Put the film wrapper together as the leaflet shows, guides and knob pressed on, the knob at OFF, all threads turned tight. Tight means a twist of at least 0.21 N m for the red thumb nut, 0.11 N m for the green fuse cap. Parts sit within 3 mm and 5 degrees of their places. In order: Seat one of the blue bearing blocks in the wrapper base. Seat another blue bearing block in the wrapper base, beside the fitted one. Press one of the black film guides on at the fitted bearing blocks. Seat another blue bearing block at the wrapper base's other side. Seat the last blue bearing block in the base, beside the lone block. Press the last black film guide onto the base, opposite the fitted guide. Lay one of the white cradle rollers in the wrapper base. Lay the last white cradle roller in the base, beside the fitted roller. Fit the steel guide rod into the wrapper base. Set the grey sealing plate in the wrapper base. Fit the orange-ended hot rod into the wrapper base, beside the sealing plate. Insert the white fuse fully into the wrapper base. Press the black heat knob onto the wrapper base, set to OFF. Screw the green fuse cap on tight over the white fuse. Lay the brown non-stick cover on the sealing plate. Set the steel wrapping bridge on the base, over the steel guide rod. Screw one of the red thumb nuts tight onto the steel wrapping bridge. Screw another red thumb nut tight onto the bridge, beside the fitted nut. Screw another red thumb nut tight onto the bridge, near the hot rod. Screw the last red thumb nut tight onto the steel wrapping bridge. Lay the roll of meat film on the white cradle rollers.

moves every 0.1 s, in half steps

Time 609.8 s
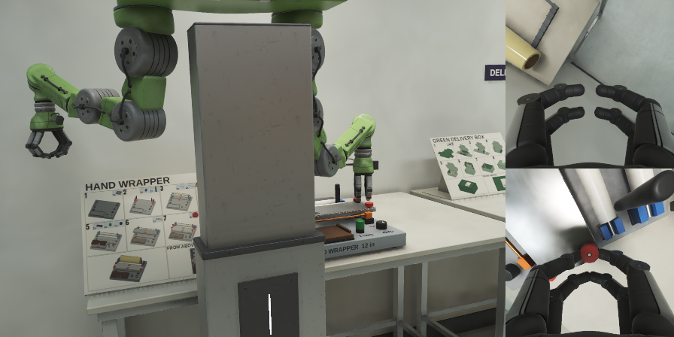C509 R596589616499600499515501599019t517483646i518518645m482505641r482495641e550545559 L338538584500600500440500420014t518515631i518485631m482485630r482515631e397499540

R497498495500536500500
R496498494502544501500
R496498494502542501500
R497498497500526500500
hold
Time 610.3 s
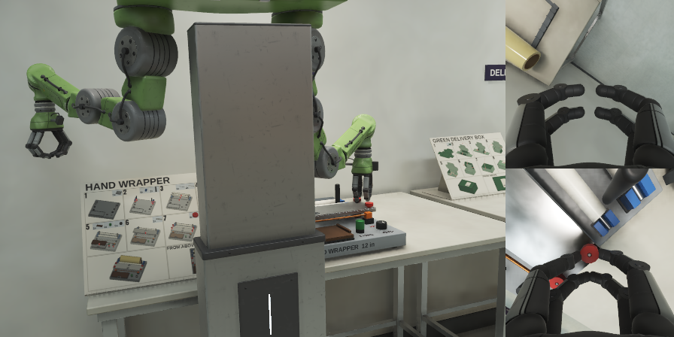C509 R596589615499600500543501590019t516483646i518518645m482505641r482495641e549546557 L338538584500600500440500420014t518515631i518485631m482485630r482515631e397499540

hold
Rt502525488i499466482m500479487r500521487
Rt501509497i500487496m500492497r500508497
Rt500499500i500500501m500500501r500500501
Rt500499500i500501500m500501500r500499500
Rt501499499i500502499m500501499r500499499
Rt501499499i500502499m500501499r500498499
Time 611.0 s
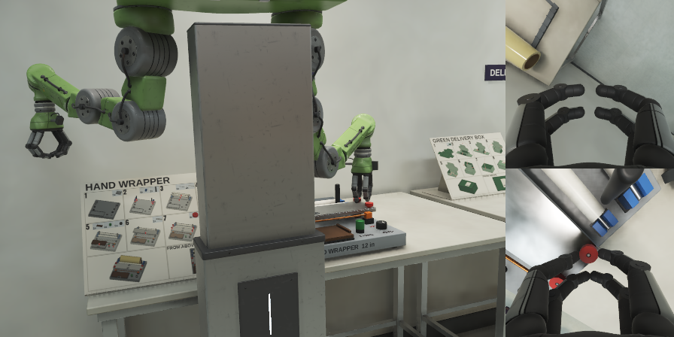C509 R596589615499600500544501590025t516479647i518520646m482507642r482493642e549546558 L338538584500600500440500420014t518515631i518485631m482485630r482515631e397499540

R499500497499502502500t501496499i500506500m500507501r500492501
Rt502495500m500512503r500488503
Ri500504501m500514504r500487504
Rt501499501i500501501m500512504r500490504
Rr500493503
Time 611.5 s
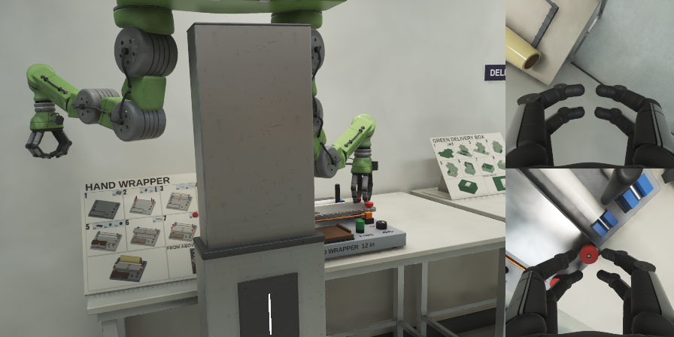C509 R595589615498600499545501589035t518474646i518525646m482520645r482480645e549546558 L337538584500600500440500420014t518515631i518485631m482485630r482515631e397499540

R503500497m500504501
R503502497
Rm500502500
Rt501500500r500499500
hold
Rr500498500
hold
Lt500507506i500493506m500493506r500507506
